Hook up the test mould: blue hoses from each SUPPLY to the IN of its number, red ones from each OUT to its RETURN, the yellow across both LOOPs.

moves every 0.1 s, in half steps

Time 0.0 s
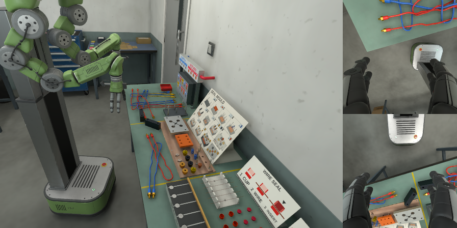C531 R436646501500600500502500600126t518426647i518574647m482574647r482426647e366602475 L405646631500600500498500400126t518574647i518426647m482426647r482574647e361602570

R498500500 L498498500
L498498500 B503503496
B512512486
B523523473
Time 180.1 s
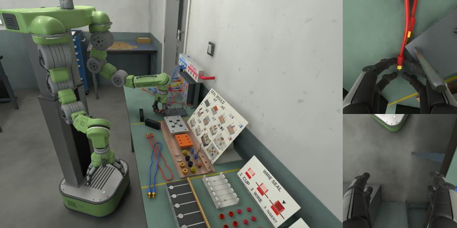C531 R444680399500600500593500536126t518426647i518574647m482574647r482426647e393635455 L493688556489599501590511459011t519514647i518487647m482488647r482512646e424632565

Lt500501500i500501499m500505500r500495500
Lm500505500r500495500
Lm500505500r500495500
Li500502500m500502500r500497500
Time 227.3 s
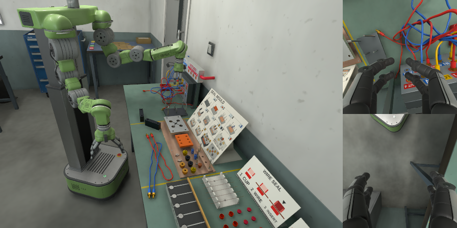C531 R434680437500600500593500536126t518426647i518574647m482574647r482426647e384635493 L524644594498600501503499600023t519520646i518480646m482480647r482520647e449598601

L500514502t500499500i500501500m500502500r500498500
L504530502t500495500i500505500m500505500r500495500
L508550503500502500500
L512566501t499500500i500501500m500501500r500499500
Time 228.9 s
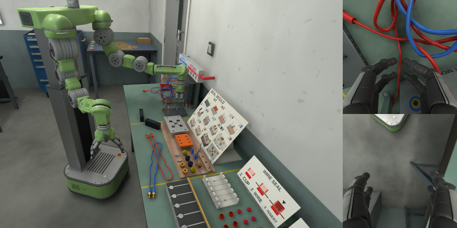C531 R434680437500600500593500536126t518426647i518574647m482574647r482426647e384635493 L530685596499600500510500599012t519514647i518486646m482486646r482514646e454616602

L498522500500502500500
L498524502
L498520502500502500500
L500510502
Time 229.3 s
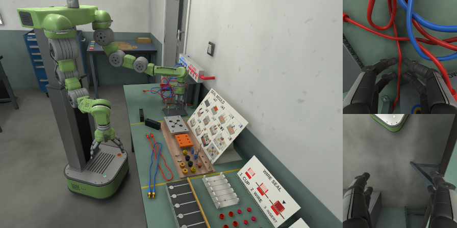C531 R434680437500600500593500536126t518426647i518574647m482574647r482426647e384635493 L531689596499600500512500599012t519514647i518486646m482486646r482514646e455617602

hold
hold
Lm500499501r500501501
Lt500497500i500502500m500501501r500499501
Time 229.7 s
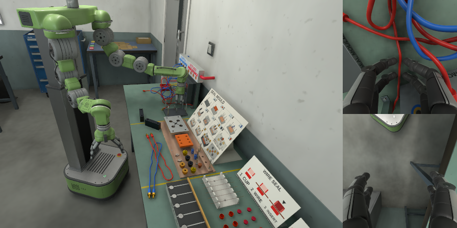C531 R434680437500600500593500536126t518426647i518574647m482574647r482426647e384635492 L531689596499600501512500599012t519514647i518486646m482486646r482514646e455617601

Lt500495500i500504500m500504500r500496500
hold
Lt500495500i500504500m500504500r500495500
Lt500495500i500504500m500504500
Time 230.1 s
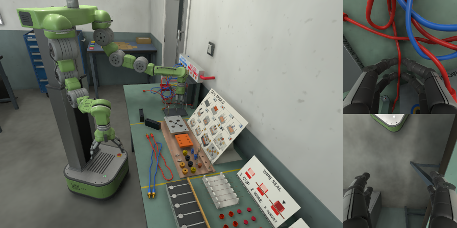C531 R434680437500600500593500536126t518426647i518574647m482574647r482426647e384635492 L531689596499600501512499599005t519510647i518489647m482489646r482510646e455617602

Li500505500r500496500
Lt500494499m500504500r500496500
Lt499493499i500506499m500505500r500495500
Li500507499r500494500
Lt499498499i500502499m500506499
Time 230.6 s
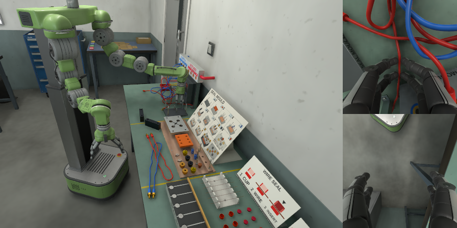C531 R434680437500600500593500536126t518426647i518574647m482574647r482426647e384635492 L531689596499600501512499599003t519509648i518489648m482490647r482509647e455617602

Lm500507499r500492499
Lt500495498i500505498m500504498r500496498
Lt500490496i500512495m500511495r500488495
Lt500485493i500520491m500519490r500481490
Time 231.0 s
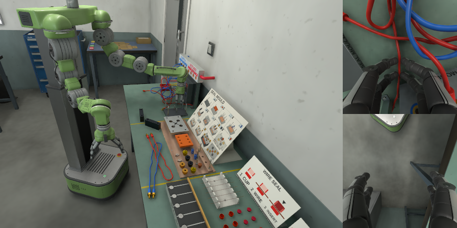C531 R434680437500600500593500536126t518426647i518574647m482574647r482426647e384635492 L531689596500600501512499599003t519508648i518489648m482490648r482508648e455617602

Lt500482491i500525488m500523488r500476488
hold
L494512500
L490512495500488502500r500477488
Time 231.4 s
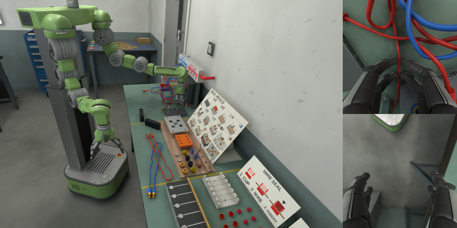C531 R434680437500600500593500536126t518426647i518574647m482574647r482426647e384635492 L531689596500600501512500599003t519508648i518489647m482490647r482508647e455617602

L485510491500472502500
L479510489498466502500i500524488
L477510486498464502500
L475510486500462502500
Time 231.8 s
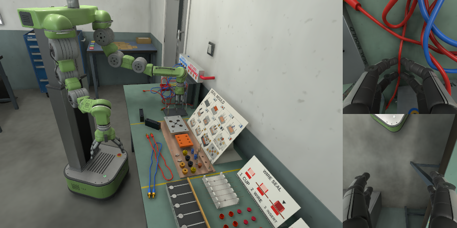C531 R435680437500600500593500536126t518426647i518574647m482574647r482426647e384635492 L529689594500600500488500599003t519508648i518489647m482490647r482508647e452618601

L473510486500462502500
L467510484500462502500
L463510482500462502500
L459510481500464502500
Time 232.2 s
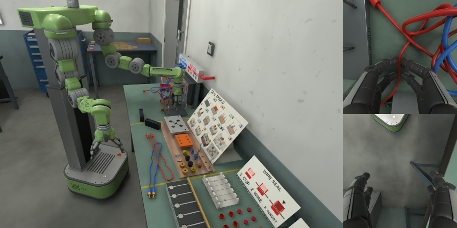C531 R434680437500600500593500536126t518426647i518574647m482574647r482426647e384635492 L524689591500600500461500592003t519508648i518489647m482490647r482508647e447620600

L453510483498468502500e462522496
L447508485498482502500
L443508486500494502500
L441508486500500502500
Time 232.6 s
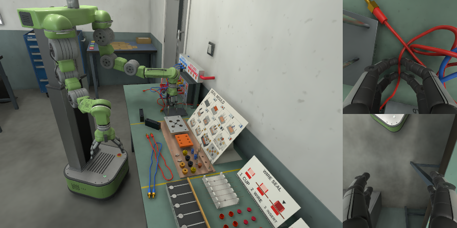C531 R434680437500600500593500536126t518426647i518574647m482574647r482426647e384635492 L514689587500600499448501586003t519508648i518489647m482490647r482508647e437624599

L441508488500504502500
L441508488500506502500
L441510488500508504500
L441508488500510504500
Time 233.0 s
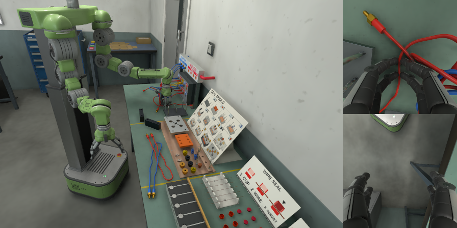C531 R434680437500600500593500536126t518426647i518574647m482574647r482426647e384635492 L502689584500600499452500588003t519508648i518489647m482490647r482508647e426626599

L441508490500510502500
L448510491500508502500
L458510491500506502500
L472508496500504502500
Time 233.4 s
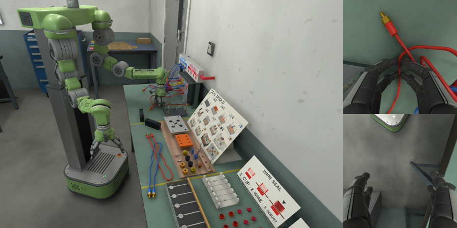C531 R434680437500600500593500536126t518426647i518574647m482574647r482426647e384635492 L493689582500600500458500591003t519508648i518489647m482490647r482508647e418628600

hold
hold
hold
L482510493500494502500
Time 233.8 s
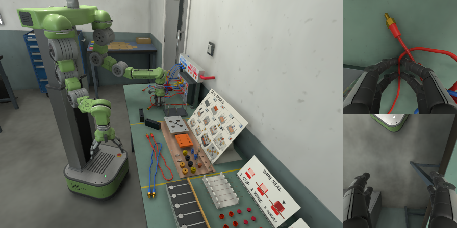C531 R434680437500600500593500536126t518426647i518574647m482574647r482426647e384635492 L492689582500600500458500591003t519508648i518489648m482490647r482508647e417628600

L469510486500486502500
L459510481500482502500
L455510479500480502500
L453510477500478502500
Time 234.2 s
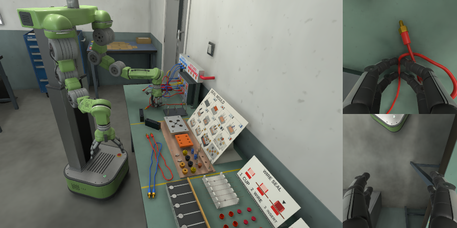C531 R434680437500600500593500536126t518426647i518574647m482574647r482426647e384635492 L485689578500600500448500585003t519508648i518489648m482490647r482508647e411627600

L453508477500478502500
L459510479498482502500
L469510486498486502500
L480508493500492502500
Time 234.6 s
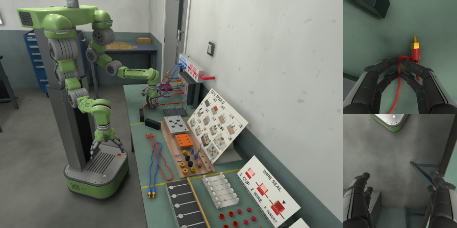C531 R434680437500600500593500536126t518426647i518574647m482574647r482426647e384635492 L478689574500600499437501578003t519508648i518489648m482490647r482507647e406627601

L488508497
L492510499500498502500
hold
hold
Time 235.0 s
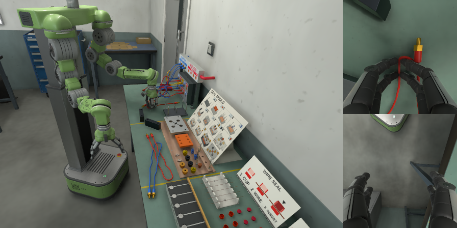C531 R434680437500600500593500536126t518426647i518574647m482574647r482426647e384635492 L478689574500600499436500577003t519508648i518489648m482490647r482507647e405627601

L494508500500500502500
L500510500500510502500
L508510503500518502500
L514510503500520500500
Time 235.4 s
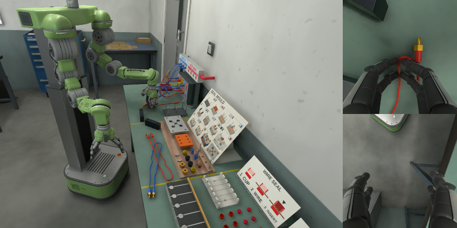C531 R434680437500600500593500536126t518426647i518574647m482574647r482426647e384635492 L478689574499600500440500580003t519508648i518489648m482490647r482508647e407627600

L516510505500518500500
hold
L502510504500504502500
hold
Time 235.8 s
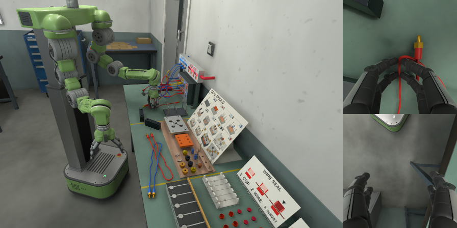C531 R434680436500600500593500536126t518426647i518574647m482574647r482426647e384635492 L480689574499600500448500586003t519508648i518489648m482490647r482508647e409627600

hold
hold
hold
L500510502500512500500
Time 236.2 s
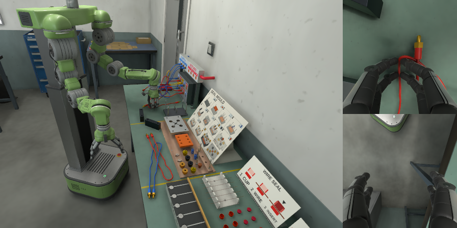C531 R434680436500600500593500536126t518426647i518574647m482574647r482426647e384635492 L481689574499600500450500587003t519508648i518489648m482491647r482508647e409627600

L500510500500524500500
L500510498500532502500
L500510498500534502500
L500510498500536500500
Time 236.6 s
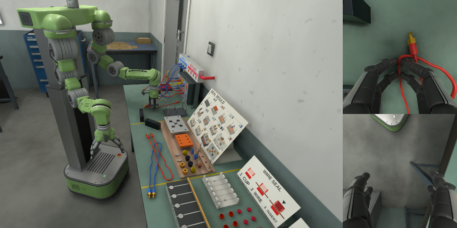C531 R434680437500600500593500536126t518426647i518574647m482574647r482426647e384635492 L481689573499600500472500596003t519508648i518489647m482491647r482508647e409628600

L498510498500536500500
L498510498500532502500
L498510500500526502500
L496510500500516502500
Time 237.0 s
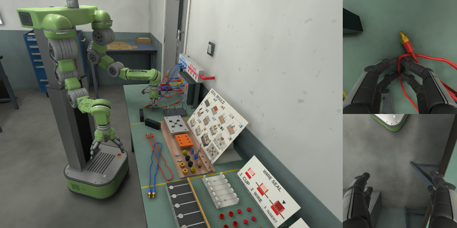C531 R434680437500600500593500536126t518426647i518574647m482574647r482426647e384635492 L482689573499600500493500600003t519508648i518489647m482491647r482508647e410629599

hold
hold
hold
L500500502500500500500
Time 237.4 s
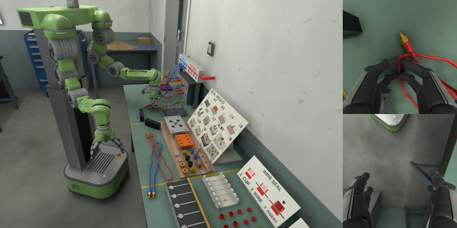C531 R434680437500600500593500536126t518426647i518574647m482574647r482426647e384635492 L482689573499600500494500600003t519508648i518489647m482491647r482508647e410629599

hold
hold
hold
L498498502
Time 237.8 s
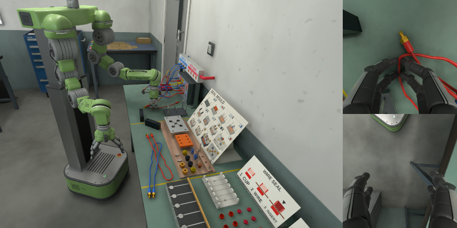C531 R434680437500600500593500536126t518426647i518574647m482574647r482426647e384635492 L482689573499600500494500600003t519508648i518489647m482490647r482507647e410629599

hold
hold
hold
hold
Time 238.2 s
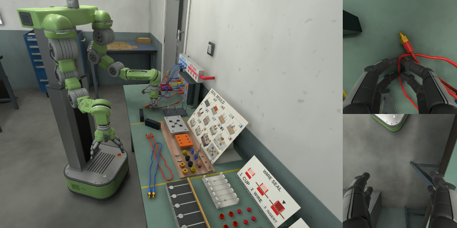C531 R434680437500600500593500536126t518426647i518574647m482574647r482426647e384635492 L482689573499600500494500600003t519508648i518489647m482490647r482507647e410629599

Lt500485493i500522490m500520490r500480490
Lt500495496i500510495m500509495r500492495
Lt500507498i500497498m500495498r500506498
Lt500511499i500492499m500490499r500511499
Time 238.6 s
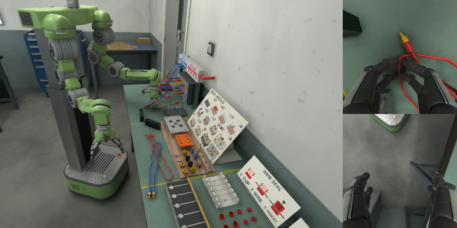C531 R434680437500600500593500536126t518426647i518574647m482574647r482426647e384635492 L482689573499600500494500600004t519509647i518490647m482490646r482508646e410629599

Lt500512500i500490500m500489500r500513500
Lr500510501
Lt500502500i500497500m500497500r500504500
hold
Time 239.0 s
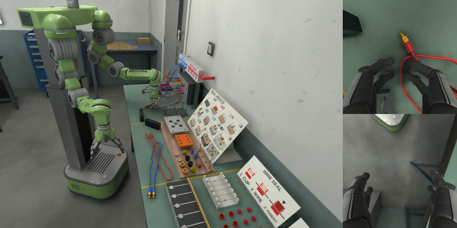C531 R434680437500600500593500536126t518426647i518574647m482574647r482426647e384635492 L482689573499600500494500600024t519520647i518480646m482480646r482520646e410629599

Lm500501500r500499500
hold
hold
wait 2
L500500502
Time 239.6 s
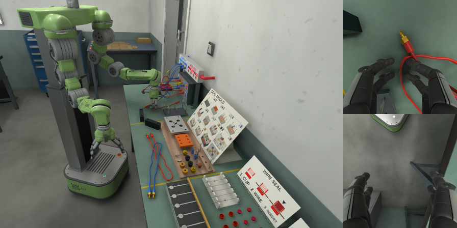C531 R434680437500600500593500536126t518426647i518574647m482574647r482426647e384635492 L482689573499600500494500600023t519520646i518481646m482481646r482519646e410629599

hold
L498500502
hold
hold
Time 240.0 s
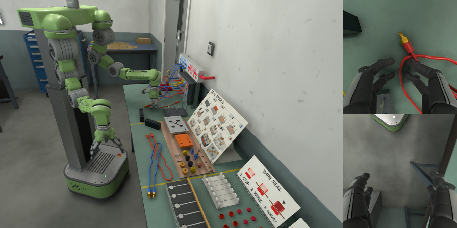C531 R434680437500600500593500536126t518426647i518574647m482574647r482426647e384635492 L482689573499600500494500600023t519520646i518481646m482481646r482519646e410629599

hold
L502490502500496500500
L506480504500490502500t500496498i500506498m500506498r500494498
L519474509498480502500t500498500i500501500m500501500r500498500
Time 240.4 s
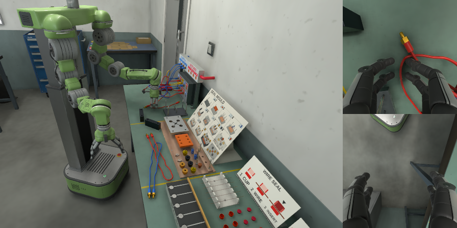C531 R434680437500600500593500536126t518426647i518574647m482574647r482426647e384635492 L482687573499600500492500600023t519520646i518481646m482481646r482519646e411628599

L537476516498472500500t500496499i500505498m500505498r500494498
L553484523500466500500t500492498i500512496m500512496r500488496
L564490528500460500500t500499500i500501500m500501500r500499500
L570492531500456500500t500496499i500505499m500506499r500495499
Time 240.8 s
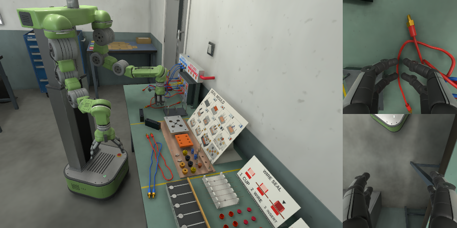C531 R434680437500600500593500536126t518426647i518574647m482574647r482426647e384635492 L492683577498600499469500595008t519513645i518489644m482489644r482511644e421624598

L570496535502458498500t500505502i500492503m500492503r500508503
L576498541502462498500
L577502545500464498500
L575502545500468498500
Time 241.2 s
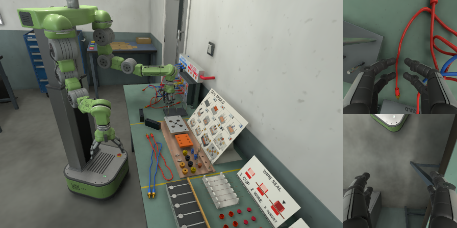C531 R434680437500600500593500536126t518426647i518574647m482574647r482426647e384635492 L511683586498600499439499579017t519517646i518483646m482484646r482516646e436620599

L566502540500472498500
L548502529500480498500
L529502520500488498500
L511500509
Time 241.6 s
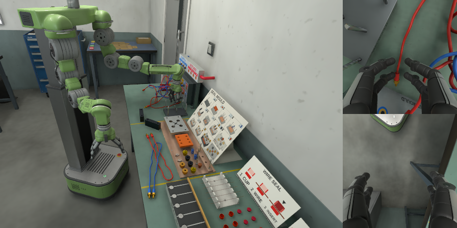C531 R435680437500600500593500536126t518426647i518574647m482574647r482426647e384635493 L522684593498600499427499568019t519517646i518482646m482483646r482517646e446616601

hold
L498498500500500498500
hold
L500500502
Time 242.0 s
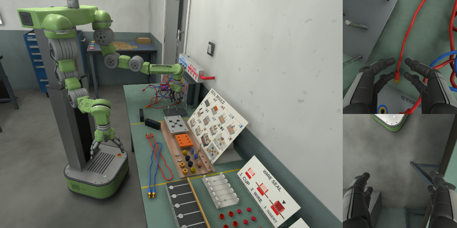C531 R434680437500600500593500536126t518426647i518574647m482574647r482426647e384635493 L523684593499600499426500568019t519517646i518482646m482483646r482517646e447616601

L509506509500506498500
L517510515500512498500
L517516513500512498500
L513524509500510498500
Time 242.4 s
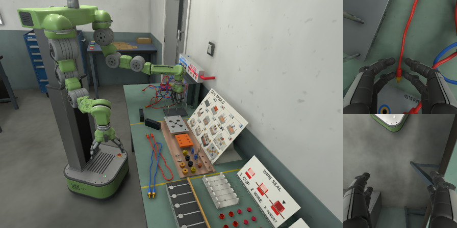C531 R434680437500600500593500536126t518426647i518574647m482574647r482426647e384635492 L526686595499600499431500572019t519517646i518482646m482483646r482517646e449616602

L506524506
L500520504
L498512502
hold
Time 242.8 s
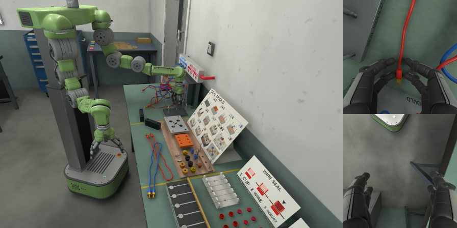C531 R434680437500600500593500536126t518426647i518574647m482574647r482426647e384635493 L527689596500600500432501574019t519517646i518482646m482483646r482517646e451617602

Lr500501501
Lm500500501
Lt500498501i500502501m500502501r500499501
Lt500496500i500504500m500504500r500496500
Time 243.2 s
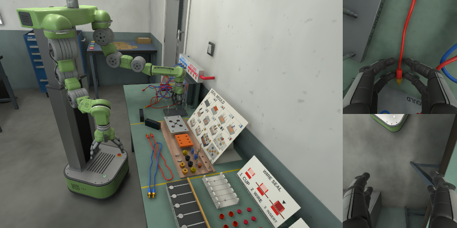C531 R434680436500600500593500536126t518426647i518574647m482574647r482426647e384635492 L527689596500600500433500574019t519517646i518483646m482483646r482518646e451617602

Lt500495500m500505500
L498514502t500494500i500505500m500506500r500495500
L498514500i500505500m500505500r500495500
Lt500494500m500505500r500495500
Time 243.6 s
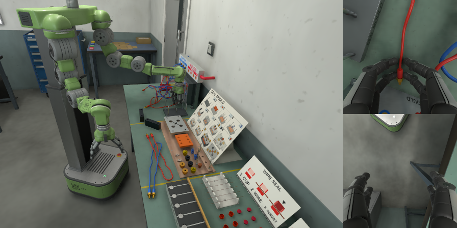C531 R434680437500600500593500536126t518426647i518574647m482574647r482426647e384635492 L527689596500600500433500574010t519514647i518488647m482487647r482514647e451617602

Lt500494500i500505500m500500499r500500499
Lt500494500i500505500
Lt500494500i500505500m500499500
Lt500493499i500506500
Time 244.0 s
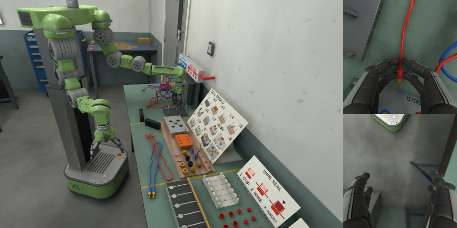C531 R434680437500600500593500536126t518426647i518574647m482574647r482426647e384635492 L527689596500600500433500574004t519511648i518491647m482486647r482514646e451617602

Lt500493499i500507499r500501500
L496516500500500500500i500505499
Lt500486494i500517492m500516494r500486495
Lt500476487i500531481m500530484r500472486
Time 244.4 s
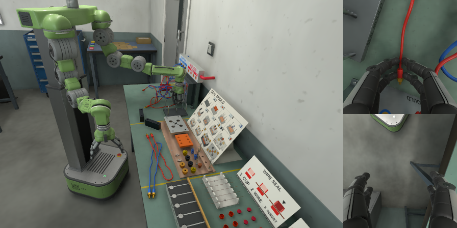C531 R434680436500600500593500536126t518426647i518574647m482574647r482426647e384635492 L527689596499600500433500574002t519510648i518492648m482489646r482513646e451616602

L496514500t500468480i500541470m500538475r500462477
L496498500r500464477
L496482500
L498466500500498496500r500465478
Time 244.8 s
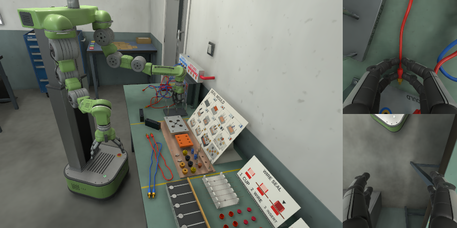C531 R435680437500600500593500536126t518426647i518574647m482574647r482426647e384635492 L527688596499600500433500574002t519510648i518492648m482490646r482512645e451616602

L498462500
L496476500
hold
hold
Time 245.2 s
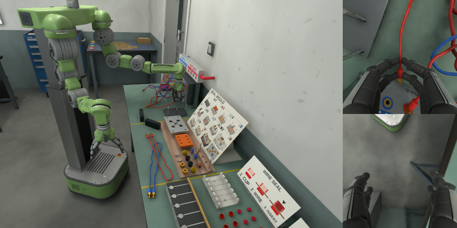C531 R434680437500600500593500536126t518426647i518574647m482574647r482426647e384635492 L527683596501600500432501574002t519510648i518492648m482490646r482512645e449615602

hold
hold
hold
hold
L498480500500508500500
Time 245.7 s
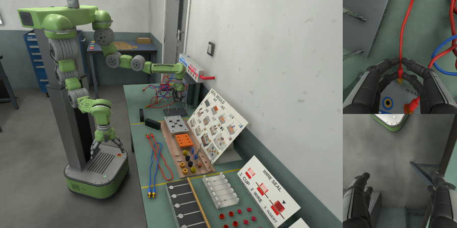C531 R435680437500600500593500536126t518426647i518574647m482574647r482426647e384635493 L527683596501600500432501574002t519510648i518492648m482490646r482512645e449615602

L498458498500516500500
L498436494500522500500
L499422492500528500500
L500414496500528500500
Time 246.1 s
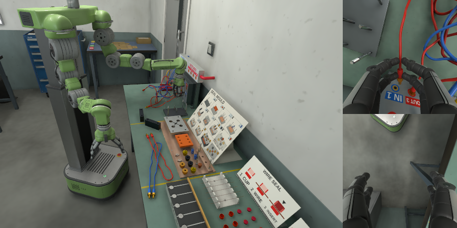C531 R435680437500600500593500536126t518426647i518574647m482574647r482426647e384635493 L527670595501600500445501584002t519510648i518492648m482490646r482512645e449610601

L500412502500524502500
L500412506500520502500
L501412512500518502500e514458503
L501412516500516500500e516464505
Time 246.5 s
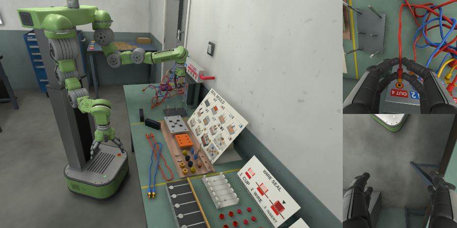C531 R434680437500600500593500536126t518426647i518574647m482574647r482426647e384635492 L528653595501600500458500591002t519510648i518492648m482490646r482512645e451601602

L503414522500516500500e518464507
L502426538500514502500
L502436556500508500500
L504446566500506500500
